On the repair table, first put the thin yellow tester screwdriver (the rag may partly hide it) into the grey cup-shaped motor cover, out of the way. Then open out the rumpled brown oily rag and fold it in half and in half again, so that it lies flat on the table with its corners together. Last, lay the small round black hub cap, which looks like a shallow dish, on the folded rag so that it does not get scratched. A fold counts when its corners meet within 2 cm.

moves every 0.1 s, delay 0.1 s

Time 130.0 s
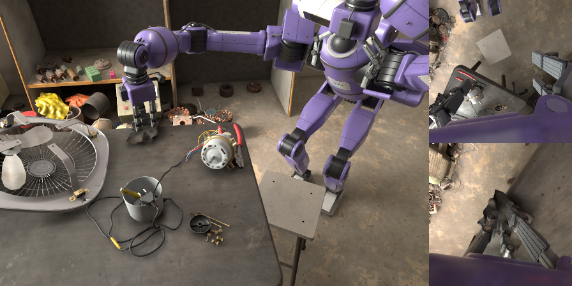C542 R442672467500600500545499411012e481632539 L581607435500600500578500438128e647586402

R500481508491504499500
R498481513486506497500
R498483514483507496500
R499489510488504498500e505497528
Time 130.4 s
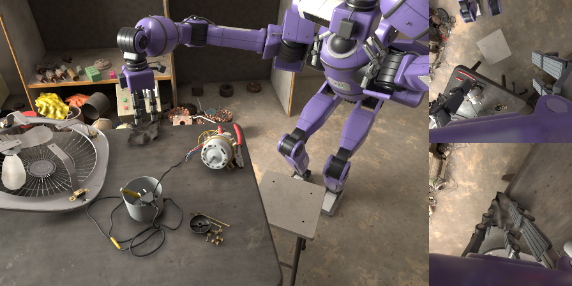C542 R442664470502599487539487409030e482628548 L581607435500600500578500438128e647586402

Re501509508
R500501499e498515496
Re498514495
Re498514494
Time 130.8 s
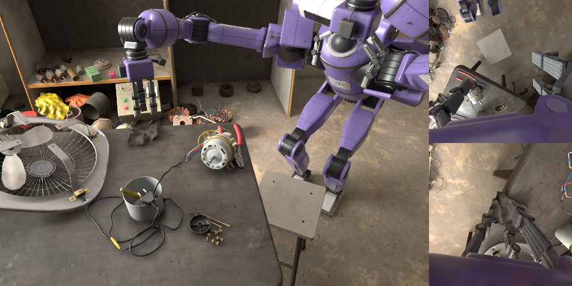C542 R441661473503597476536477410030e483630554 L581607435500600500578500438128e647586402

R500499500e498517492
Re498519490
R500501501500500499520e498519489
R500501504495502498500e500519502
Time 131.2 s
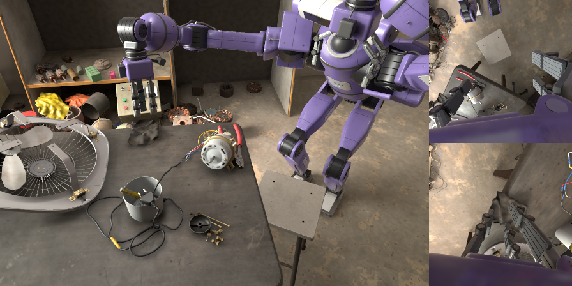C542 R441661473503597476536477410030e482637551 L581607435500600500578500438128e647586402

R499500510487505497500e504514526
R499498515482506495500e509511542
R500499514480506494500e510520538
R500502513480506494500e510533529
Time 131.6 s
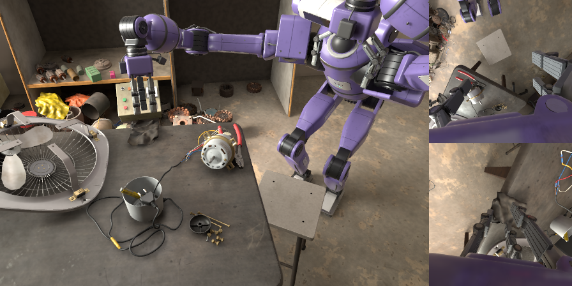C542 R441661477506592460529460413042e484644560 L581607435500600500578500438128e647586402

R499507513480505494500
R498508514478505494500
R499512512476505493500
R500517509476504493500
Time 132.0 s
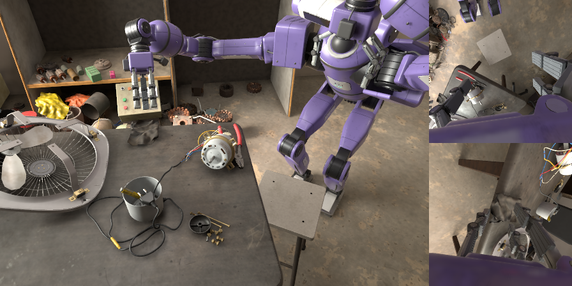C542 R441663482509574433518433428050e490661572 L581607435500600500578500438128e647586402

R500520506478503493500
R500519504480502494500
R500515502485501496500
R500510501490501497500
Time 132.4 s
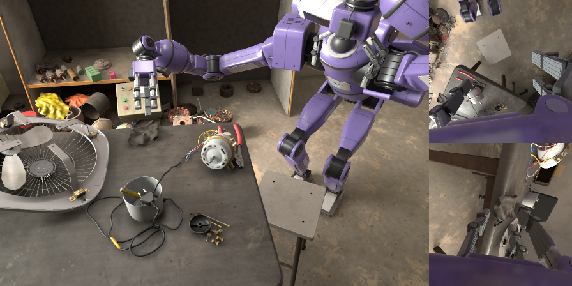C542 R441671486510546412507411454050e500684574 L581607435500600500578500438128e647586402

R500504500
R500502500499500500500
hold
hold
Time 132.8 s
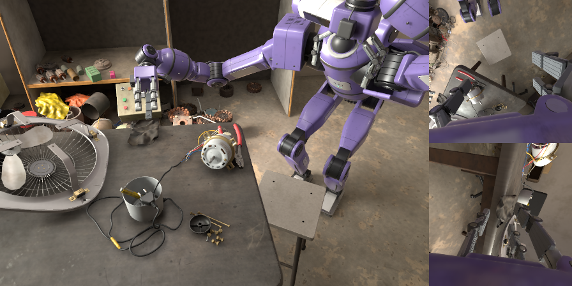C542 R441673486511537408504407463050e503689573 L581607435500600500578500438128e647586402

R500501497
R501501494
R501501489
R501501485
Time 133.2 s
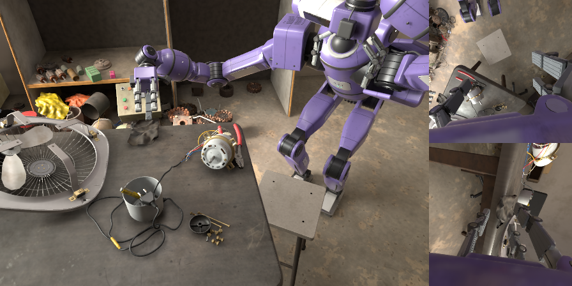C542 R441674485511537408505407463050e503690573 L581607435500600500578500438128e647586402

R501502484
R501502485
R501501488
R501501492500500500486
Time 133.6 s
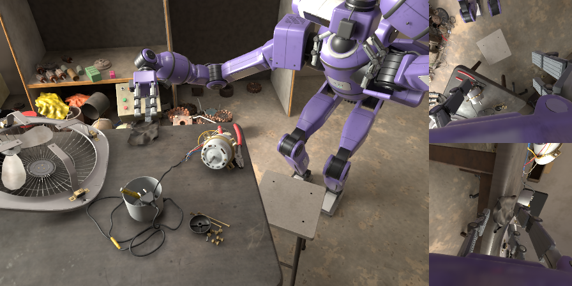C542 R441674478511537408504407463050e501690569 L581607435500600500578500438128e647586402

R500501496
R500500498
R500500499
R500500498500500500482
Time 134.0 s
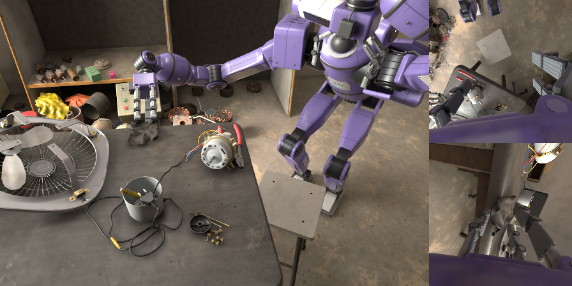C542 R441675476511537408504407463043e501690568 L581607435500600500578500438128e647586402

hold
R500500499
R500499499500500500497
R501499498500500500490
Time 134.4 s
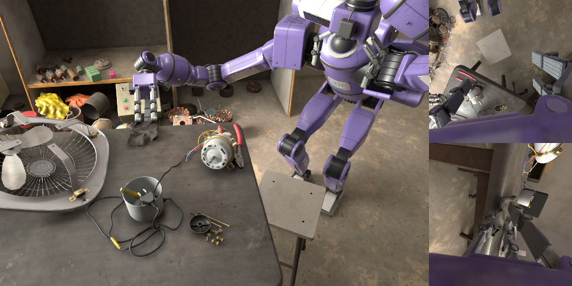C542 R441675475511537408504407463025e501690568 L581607435500600500578500438128e647586402

R500499498500500500490
R500499499
R500499499
R500499499500500500494
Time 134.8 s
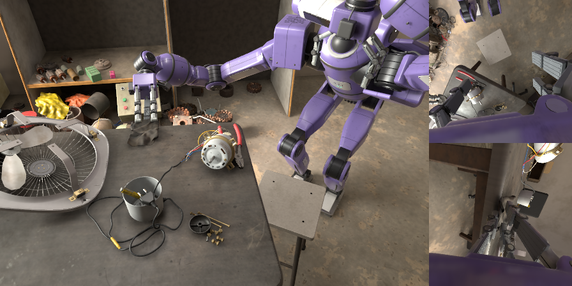C542 R441674475511537408504407463012e501690567 L581607435500600500578500438128e647586402

R500499499
R500498499
hold
hold
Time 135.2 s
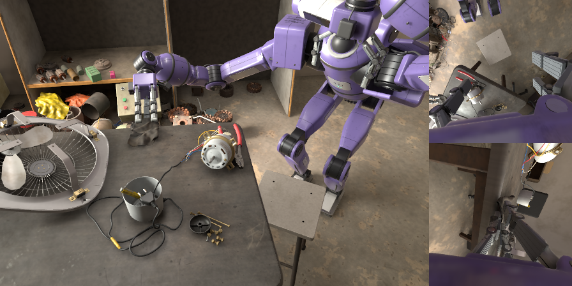C542 R442674474511538408504407463001e500690567 L581607435500600500578500438128e647586402

R500499499
R500498499
R500498499
hold
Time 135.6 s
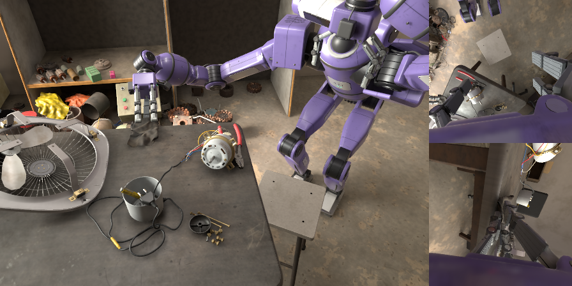C542 R442673474511538408504407463001e500689567 L581607435500600500578500438128e647586402

R501498499
hold
R500498499
R500498499
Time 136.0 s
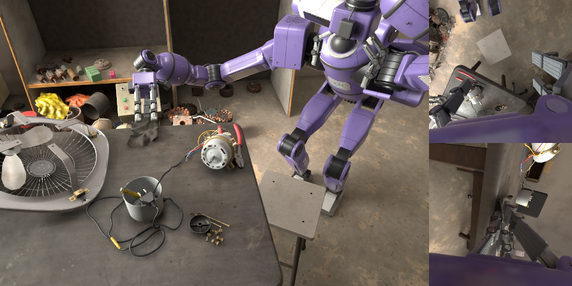C542 R442673474511538408504407463001e500689567 L581607435500600500578500438128e647586402

R500497498
R500496496
R500493493
R500490490
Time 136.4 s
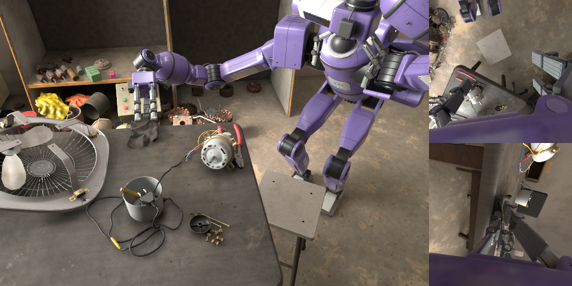C542 R442671473511538408504407463001e499688566 L581607435500600500578500438128e647586402

R501488489
R501489489
R501492492
R500495495
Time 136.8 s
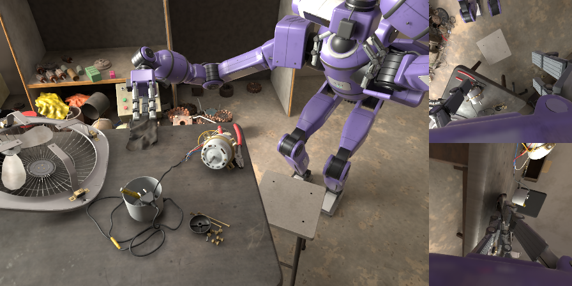C542 R442667468511538408505407463001e497686564 L581607435500600500578500438128e647586402

hold
hold
R500500500
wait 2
R500498498499499504500
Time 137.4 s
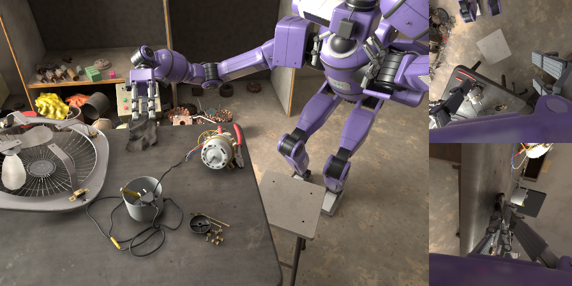C542 R442665467511538408504407463001e496685563 L581607435500600500578500438128e647586402

R500495496498497509500
R501491493497494516500
R501488491496491522500
R501487490495489528500
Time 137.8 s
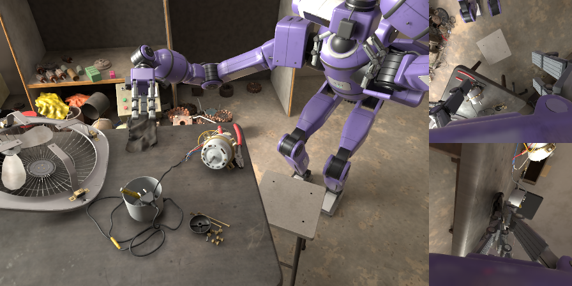C542 R442663465510536407519408466001e496685561 L581607435500600500578500438128e647586402

R501489491494488531500
R500492493495488532500
R500494495495488533500
R500495496495488533500
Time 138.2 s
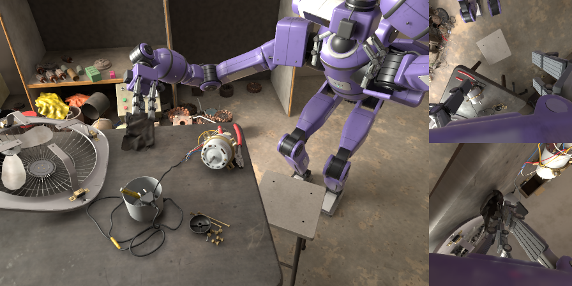C542 R442658461511534407562424480001e495684557 L581607435500600500578500438128e647586402

R500496497496489532500
R499497497496489532500
R499497497496488533500
R499498496496488533500
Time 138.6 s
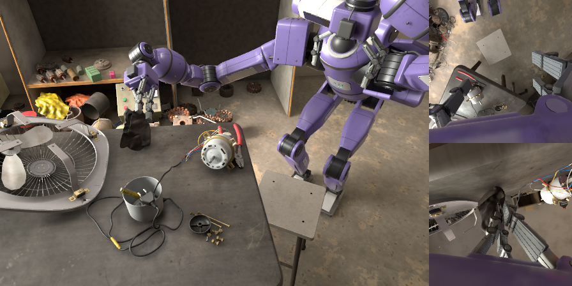C542 R442657460511533406593463498001e494684555 L581607435500600500578500438128e647586402

R499500497496489533500
R499502497496489533500
R499502498496488533500
R499503497497488533500
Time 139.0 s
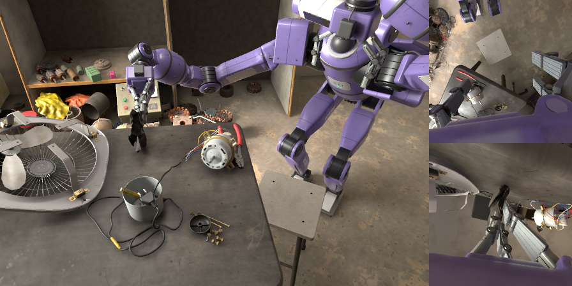C542 R442656458511533406598512516001e494684553 L581607435500600500578500438128e647586402

R499504497497488533500
R499504498497488533500
R499504498497489533500
R499506498497488533500
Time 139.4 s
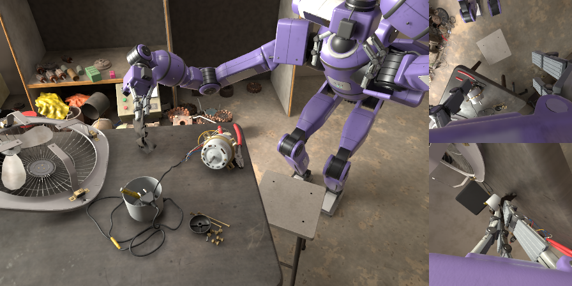C542 R442658457512534407580553529001e494684551 L581607435500600500578500438128e647586402

R499508498497488532500
R499510499498488532500
R499511500499488532500
R499513501499489528500
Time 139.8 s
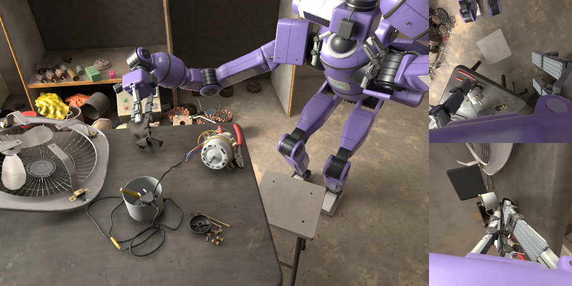C542 R441661456511536407533587537001e494685551 L581607435500600500578500438128e647586402

R499515502500491521500
R499516502501495513500
R499515503501497507500
R500511503501499503500
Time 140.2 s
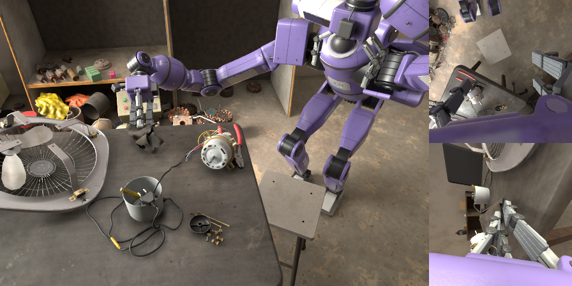C542 R441666457511539409500592539001e495687552 L581607435500600500578500438128e647586402

R500507502501500501500
R500503500
R500501500
hold
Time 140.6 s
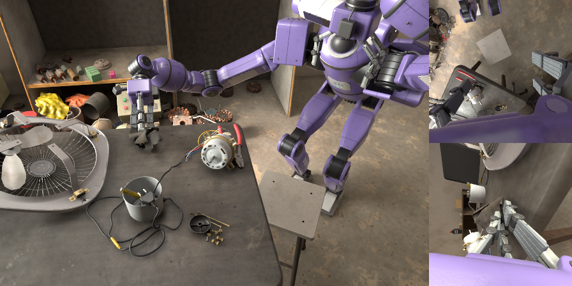C542 R441671458511540409495591540001e496688553 L581607435500600500578500438128e647586402

hold
R500500502
R499500505
R499500509
R499500512500500500540
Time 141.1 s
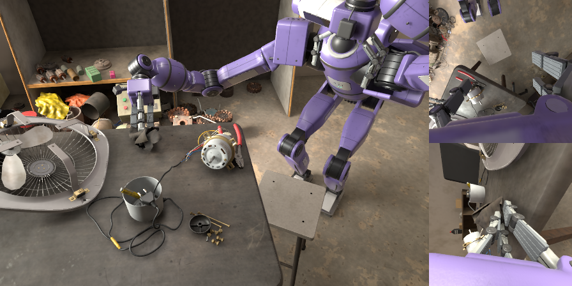C542 R440671459511540409495591540001e496688553 L581607435500600500578500438128e647586402

R499501513503500500540
R498501512505500501540
R498499508506500501540
R499498505506500500540
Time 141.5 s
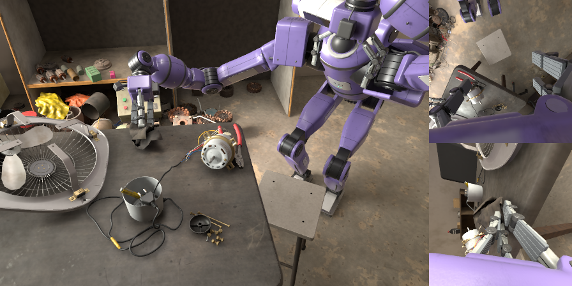C542 R440671464510544411495590544001e496687557 L581607435500600500578500438128e647586402

R500495503505500500537
R500495502504500501500
R500496502504500501500
R500497503503500500500
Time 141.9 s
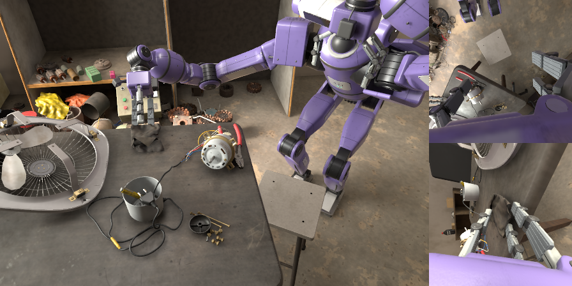C542 R440669466510551414494586550041e494682558 L581607435500600500578500438128e647586402

R499497506503500500500
R499499509503500500500
R499500514503500500500
R499501517503500501500
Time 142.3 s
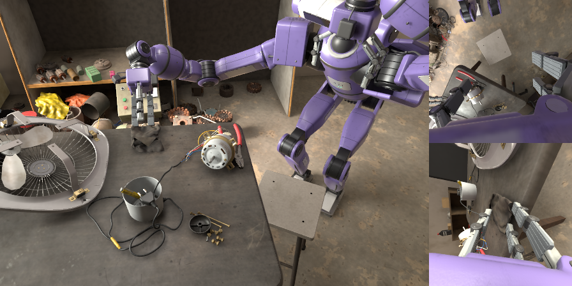C542 R439668468510555417494584554042e493680559 L581607435500600500578500438128e647586402

R499501519503500501500
R499501518
R499501513502500500500
R499501508
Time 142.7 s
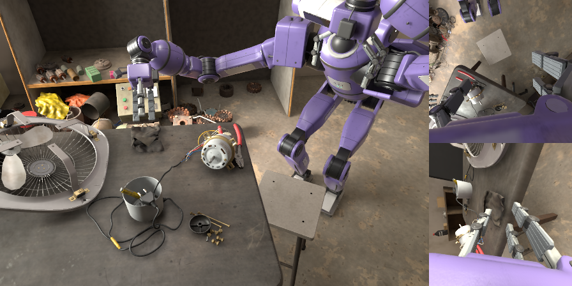C542 R439669476509558419493582557042e493679564 L581607435500600500578500438128e647586402

hold
hold
hold
R500500500e499496504
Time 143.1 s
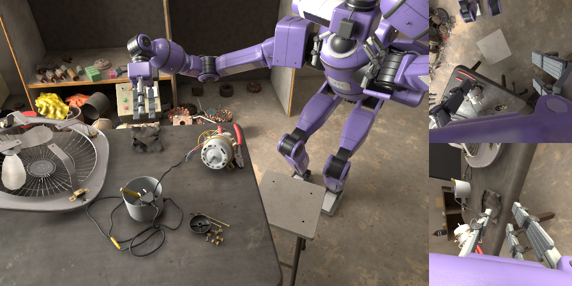C542 R439669478509559420493581558042e493678565 L581607435500600500578500438128e647586402

Re499487515
Re499478524
Re499472527
Re499470525
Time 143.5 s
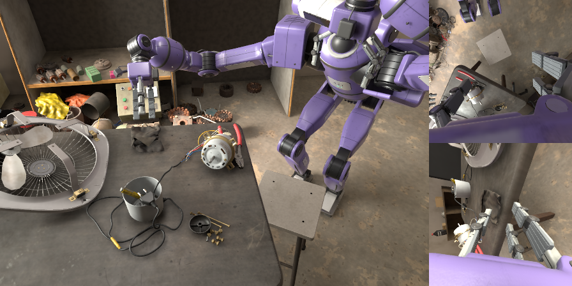C542 R439669478509559420493581559042e493673571 L581607435500600500578500438128e647586402

Re499469521
Re500469518
Re500467516
Re500468513
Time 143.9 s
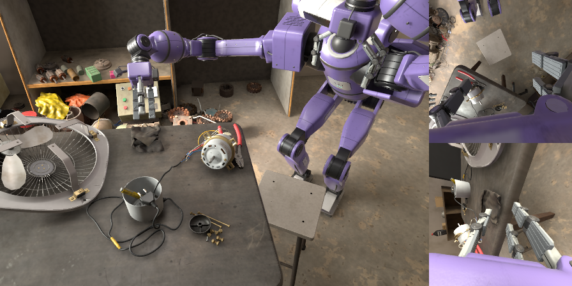C542 R439669478509559420493581559042e493660580 L581607435500600500578500438128e647586402

Re501467511
R500500501e501467508
Re501470505
Re501474503
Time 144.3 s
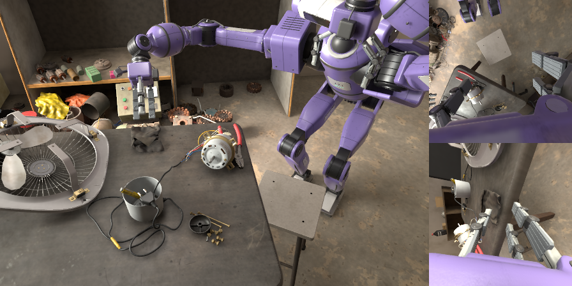C542 R439669478509559420493581558042e493645585 L581607435500600500578500438128e647586402

Re501474501 Le501500500
Re502474499
Re501477498
Re501480497
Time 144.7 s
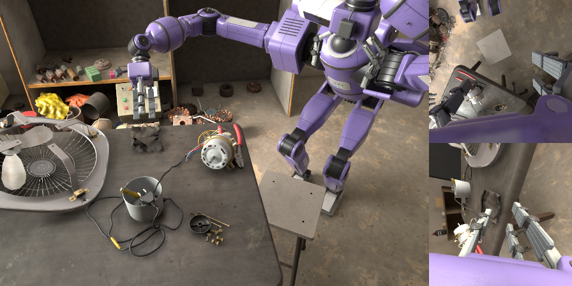C542 R439669478509559420493581558042e494634586 L581607435500600500578500438128e647586402

Re501483497
Re501486497
hold
Re501489497
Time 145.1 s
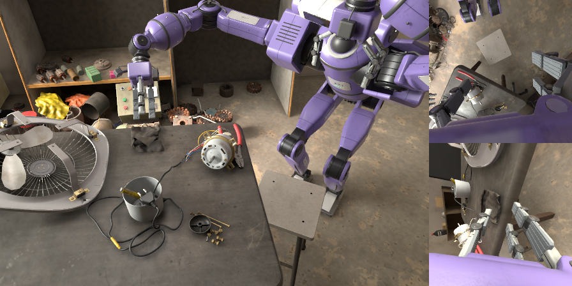C542 R439669478509559420493581558042e495626585 L581607435500600500578500438128e647586402

hold
Re501491497
hold
Re501492497
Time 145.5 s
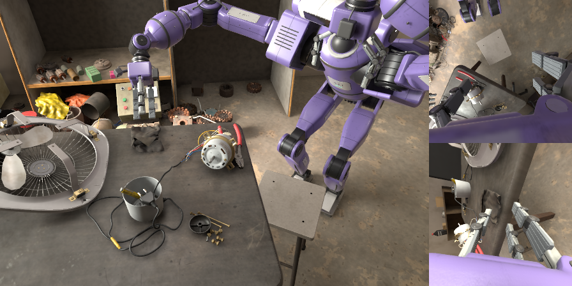C542 R439669478509559420493581558042e495622584 L581607435500600500578500438128e647586402

hold
hold
hold
hold
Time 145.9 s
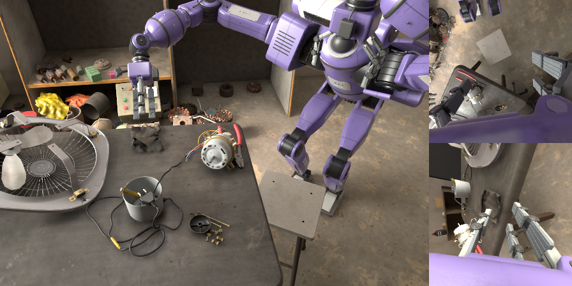C542 R439669478509559420493581558042e495620584 L581607435500600500578500438128e647586402

hold
R501497498503499501512
R501493496507498502500
R502487492511496504500
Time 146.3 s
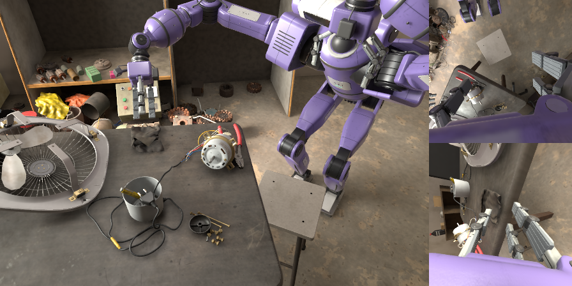C542 R439668478509561422492579561042e495620583 L581607435500600500578500438128e647586402

R503483490515495506500
R502481489518495507500
R502481490518496507500
R501485492513497505500
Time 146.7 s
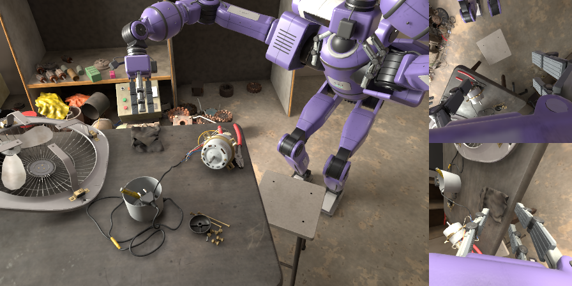C542 R440661474508578438481562576054e492617575 L581607435500600500578500438128e647586402

R501490495508498503500
R500496498504499501500
hold
R500500500
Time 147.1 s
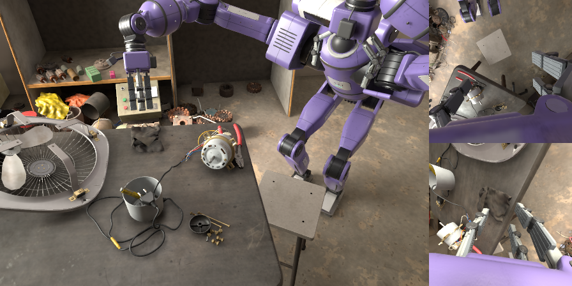C542 R440657472506585447477553582054e491615568 L581607435500600500578500438128e647586402

hold
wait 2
R500500500500500501500
R500499501
R499498502
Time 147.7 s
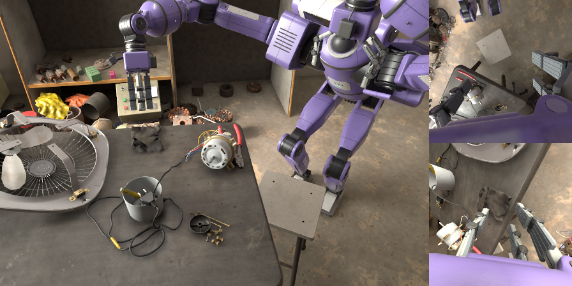C542 R440657472506585447476552582054e491615568 L581607435500600500578500438128e647586402

R498498503
R498498503501501501500
R498498503
R498497504
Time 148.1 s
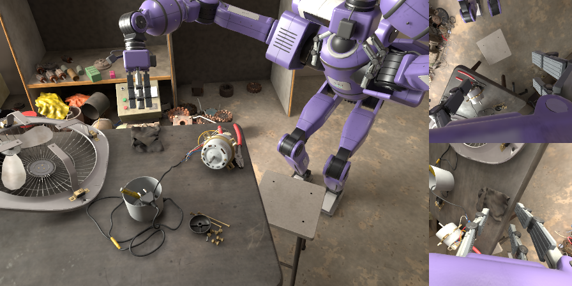C542 R439656473505585448477552582054e491615569 L581607435500600500578500438128e647586402

R497497505500500501500
R497497505500501501500
R498497505500501501500e502497503
R497497506500501501500e502497504
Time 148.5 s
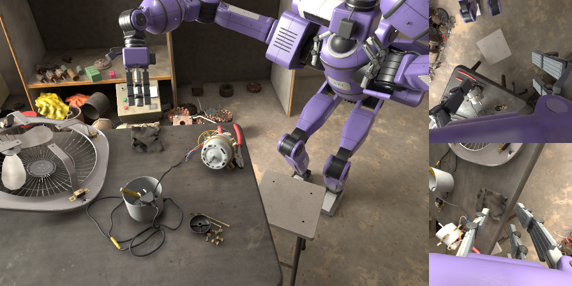C542 R438655475503585448477551583054e491615570 L581607435500600500578500438128e647586402

R497497507500501501500e502499504
R496499507501502501500e501502504
R496499506e501502503
R497499507500501501500e501502505
